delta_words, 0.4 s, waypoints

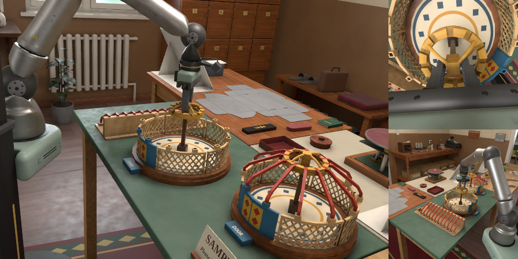R 17 416 1161, 0 100 -1, -28 -1 -96, 27. Base. Camera 596, 4 39 92, 100 -10 0

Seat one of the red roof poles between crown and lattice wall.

R up 21 away 3 tipaway 1 open 14 B500500500
